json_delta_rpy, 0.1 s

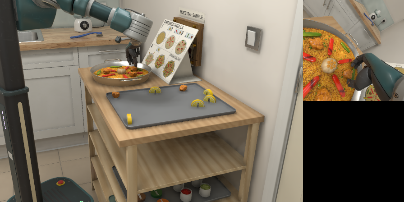R 523 -83 66, 17 -6 -98, 31 95 0, 42, tips 15 19 124, 24 76 125, 7 76 126, -10 40 66, -22 39 59. Base. Camera -541 -1327 519, 64 66 -38, 72 -69 1

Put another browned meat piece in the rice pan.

{"arm": {"position": {"x": -2.6, "y": -17.7, "z": 5.7}, "rotation": {"roll": 0.0, "pitch": 0.4, "yaw": 0.9}, "grip": 0.48}}
